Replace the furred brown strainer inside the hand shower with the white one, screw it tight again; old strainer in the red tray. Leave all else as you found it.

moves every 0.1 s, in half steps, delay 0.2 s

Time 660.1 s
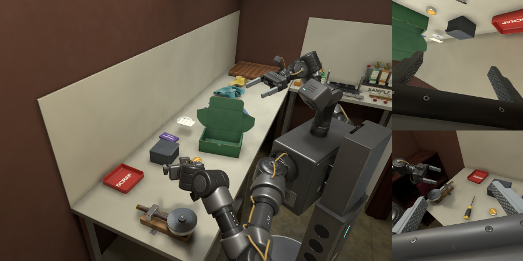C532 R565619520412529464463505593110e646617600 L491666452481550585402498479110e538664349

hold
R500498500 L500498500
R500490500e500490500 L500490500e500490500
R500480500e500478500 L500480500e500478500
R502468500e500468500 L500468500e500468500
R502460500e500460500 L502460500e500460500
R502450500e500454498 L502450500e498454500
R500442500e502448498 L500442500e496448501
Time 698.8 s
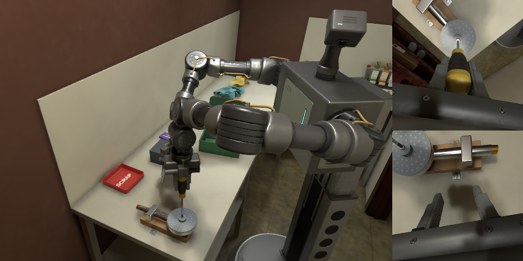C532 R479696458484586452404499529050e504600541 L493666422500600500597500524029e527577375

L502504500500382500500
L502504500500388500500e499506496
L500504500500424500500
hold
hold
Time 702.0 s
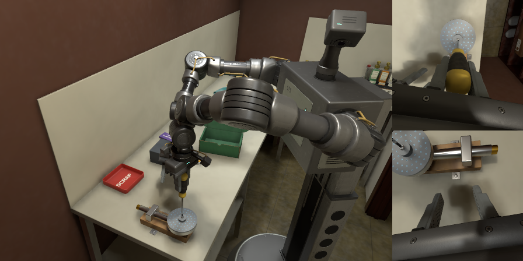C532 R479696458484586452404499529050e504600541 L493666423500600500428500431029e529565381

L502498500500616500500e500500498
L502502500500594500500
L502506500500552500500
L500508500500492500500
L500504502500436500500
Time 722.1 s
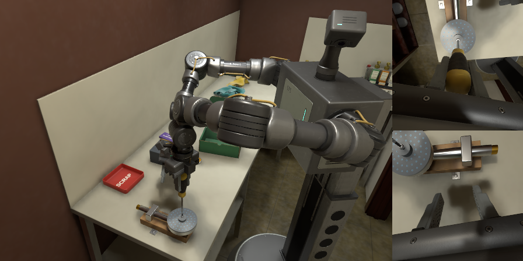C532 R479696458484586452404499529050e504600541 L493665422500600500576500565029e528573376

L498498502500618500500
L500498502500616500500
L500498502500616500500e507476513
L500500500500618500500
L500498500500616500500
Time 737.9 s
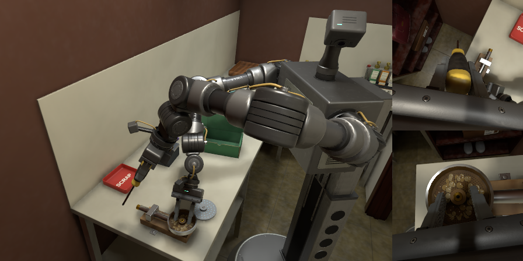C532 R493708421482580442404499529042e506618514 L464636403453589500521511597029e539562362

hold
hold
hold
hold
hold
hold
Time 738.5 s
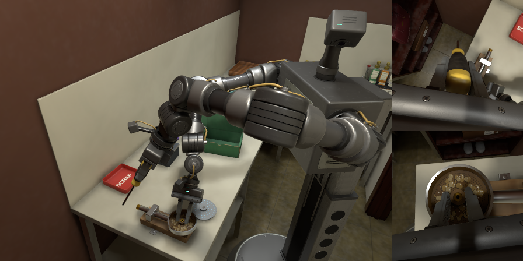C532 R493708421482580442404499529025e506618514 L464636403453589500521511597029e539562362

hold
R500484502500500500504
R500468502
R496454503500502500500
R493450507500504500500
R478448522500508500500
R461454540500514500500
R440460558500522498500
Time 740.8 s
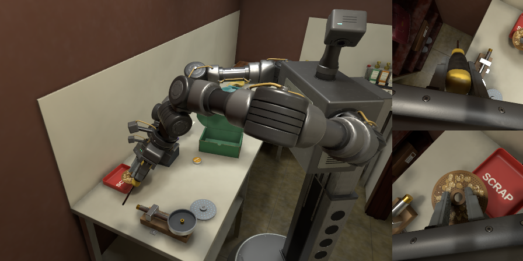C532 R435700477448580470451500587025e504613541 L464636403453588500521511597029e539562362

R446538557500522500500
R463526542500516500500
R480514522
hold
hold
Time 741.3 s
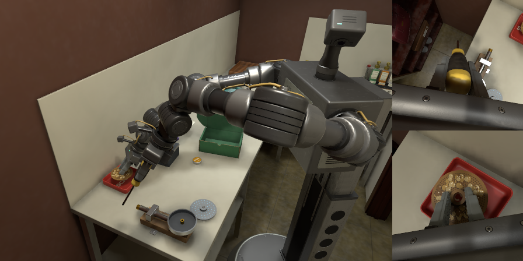C532 R420710493443580482471500596025e506624535 L464636403453589500521511597029e539562362

hold
hold
R514510499
R526522499
R524540499
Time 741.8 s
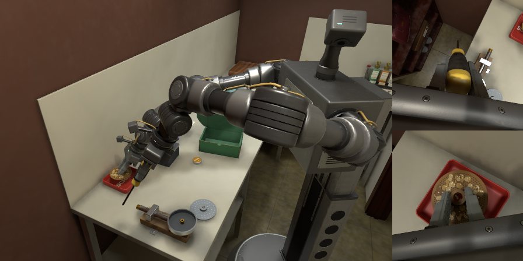C532 R419711494442580483472500596025e506625534 L464636403453589500521511597029e539562362

R512546500
R504546499
R500532500
R500516500
hold
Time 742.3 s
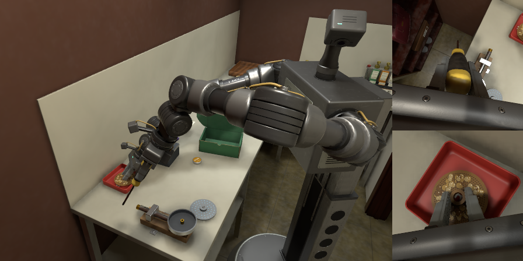C532 R423720494442580483472500596025e507631534 L464636403453589500521511597029e539562362

hold
hold
R500500500
R500500500500500500517
hold
hold
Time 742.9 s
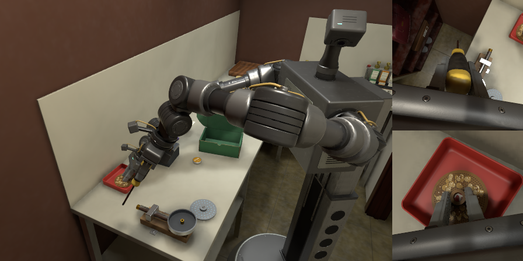C532 R423722494442580483472500596025e508632533 L464636403453589500521511597029e539562362

hold
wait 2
R500488500
R500468500
R501446508500502500500e487450531
R508436521e486438545
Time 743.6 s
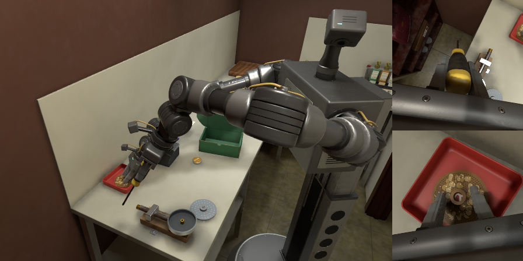C532 R423721494442580483472500596042e508632533 L464636403453589500521511597029e539562362

R514436544500504500503
R523450571500506500500
R530466592500508498500
R534476604500510498500
R535482611500510498500
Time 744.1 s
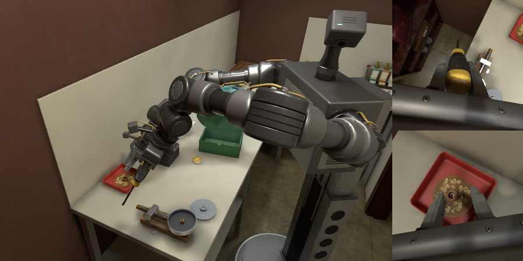C532 R425708501442580485474499597045e506619547 L464636403453589500521511597029e539562362

R538486615500512498500
R538488617499512496500
R538486617499512496500
R538488617502510498500e545478585
R538488617502510498500e548480581
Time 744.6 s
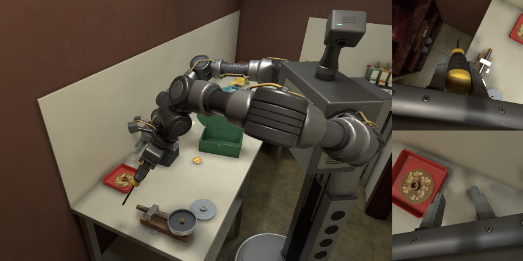C532 R434703528442581490483500599045e512613572 L464636403453589500521511597029e539562362

R538488615500510498500e551478578
R540490615500512498500
R541492612500510498500
R544492616502510498500
R546494615500512498500
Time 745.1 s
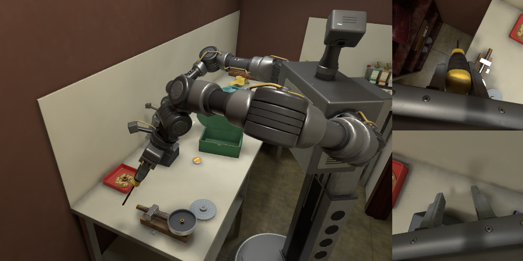C532 R443700557442582495492500600045e524608592 L464636403454589500521511597029e539562362

R546496615500512498500
R547498611500512498500
R552500612502510498500
R553502608502510498500
R555506610500512498500
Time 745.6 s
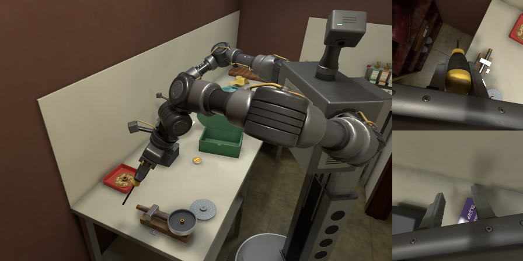C532 R454699585444583501502501600045e540607607 L464636403453589500521511597029e539562362

R557508609500512498500
R563512608500512498500
R564516602502510498500
R569522599500510498500
R571526595500510498500
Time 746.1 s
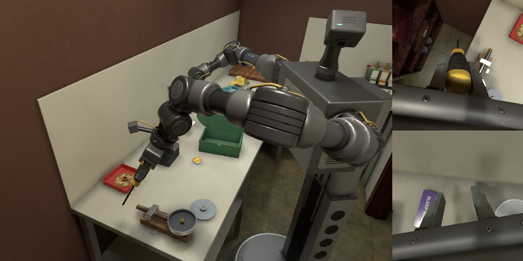C532 R467700612445584506511500599045e557608618 L464636403453589500521511597029e539562362

R574530588500510498500
R566530571502510498500
R552524551
R532516529500504500500
R515506514
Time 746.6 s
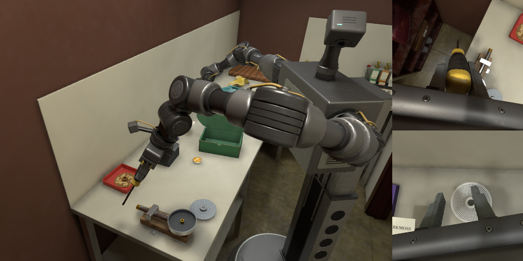C532 R484707635448585511520500598045e570610623 L464636403453588500521511597029e539562362

hold
hold
hold
hold
R497518496
R497538493
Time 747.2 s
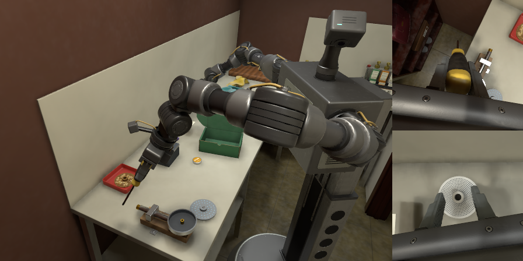C532 R489709639448585512522500598045e573610624 L464636403453589500521511597029e539562362

R497554493
R497554493
R499548496e480530490
R500536498
R504520499
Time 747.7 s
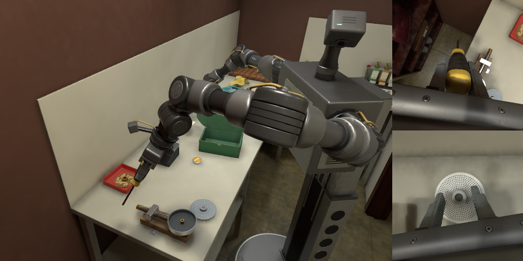C532 R487719637448585512522500598045e567614622 L464636403453589500521511597029e539562362

hold
R500500500
R500500500500500500473
hold
hold
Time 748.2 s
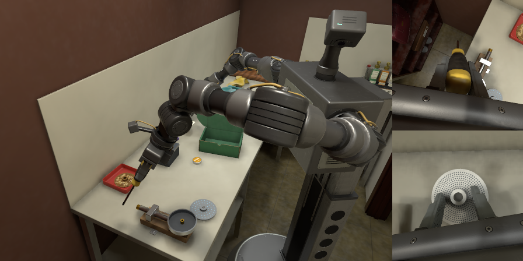C532 R488723637448585512522500598045e565617620 L464636403453588500521511597029e539562362

hold
hold
hold
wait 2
R500478500502496500504
R500456498504494499500
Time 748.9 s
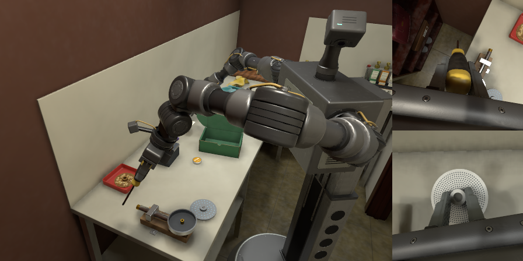C532 R488723637448585512522500598025e565617620 L464636403453589500521511597029e539562362

R500430492506490499500
R503418481507486497500
R501404471507484497500
R499398464506484497500
R500396455503484495500
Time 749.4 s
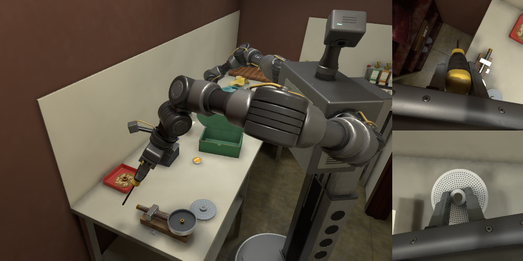C532 R488709635448585511514495599025e572612623 L464636403453589500521511597029e539562362

R500394447503484495500
R500398437503482495500
R501402429503482495500
R501410418501482494500
R499420411501482494500
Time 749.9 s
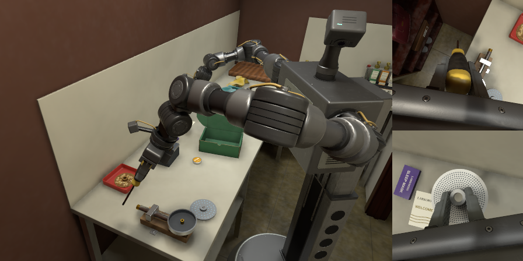C532 R488684622449586507500491600025e582606626 L464636403453589500520511597029e539562362

R499430398501482494500
R500438392499480494500
R501450386499480494500
R500460382497480494500e442478484 Le500500500
R501468378497480494500
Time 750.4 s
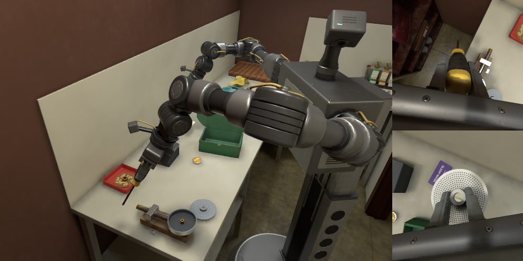C532 R489666599452588501484490598025e577604625 L464636403453589500521511597029e539562362

R500474380497480494500
R503482377497480494500
R501488374497480494500
R503494373497480494500
R501498376497480496500e418478454
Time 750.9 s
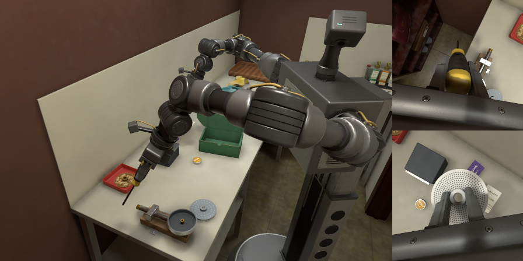C532 R489659570457590491467493594025e562598620 L464636403453588500520511597029e539562362

R503504377497480496500e421470450
R503506375495480497500e422466443
R503510377495480497500
R503514377496478499500
R503520377496478499500
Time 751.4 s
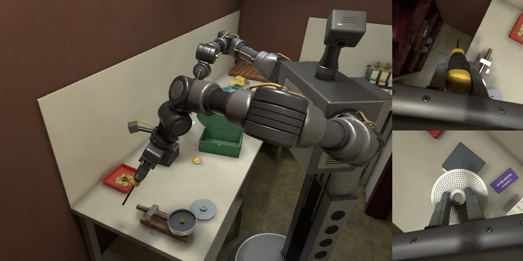C532 R490659539462591482452497587025e542592608 L464636403453589500521511597029e539562362

R501522378496480499500
R502526380496480499500e429504416
R502528382496480499500
R505530383496480499500
R503532384496480501500
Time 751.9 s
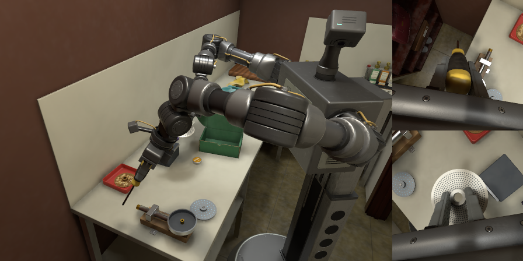C532 R491665509467591474437500578025e523592589 L464636403453589500521511597029e539562362

R503534384494480501500
R503538384494480501500
R503538384494480501500
R503540385496480501500
R503542387494480501500
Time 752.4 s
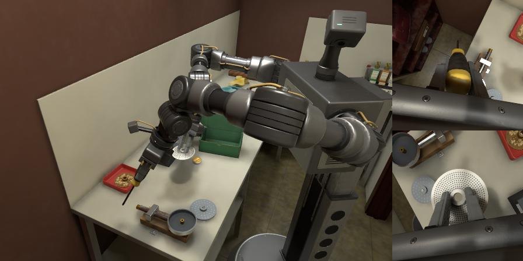C532 R491674480473590465425503566025e510598566 L464636403453589500520511597029e539562362

R503544387494480503500
R503546387494482503500
R503546387494482503500
R502548392494482503500
R501546398494480503500
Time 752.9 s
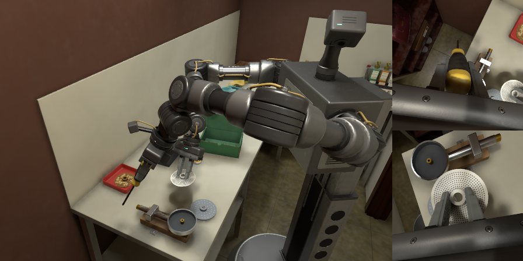C532 R492684452478588458415504552025e504609544 L464636403453589500520511597029e539562362

R501544406495482505500
R502540414495482505500
R502540426497484507500
R499538441497484507500
R499540462499486506500
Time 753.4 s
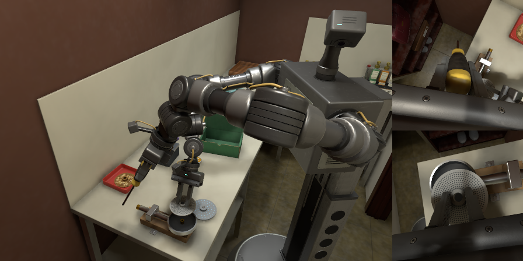C532 R493695428483586451407503538025e505620523 L464636403453589500521511597029e539562362

R499534482499490504500
R502522498
R500508502500498502500
hold
hold
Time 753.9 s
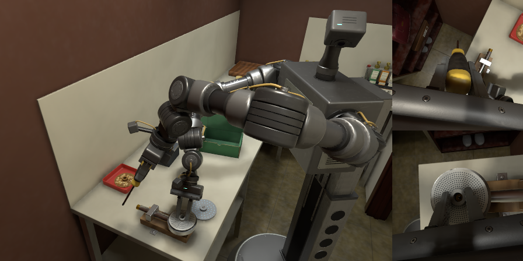C532 R493703421484585449404500530025e508626515 L464636403453589500521511597029e539562362

hold
R500500500
R498502502
R498504502
R500506500
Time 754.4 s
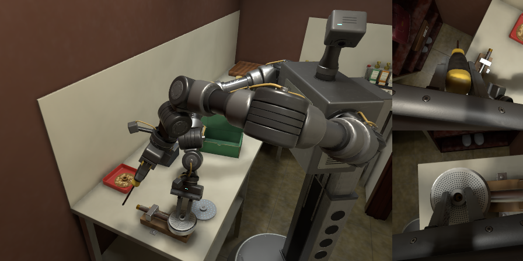C532 R493704421484585449404499529025e508626515 L464636403453589500521511597029e539562362

R500506500
R502506500
hold
hold
hold
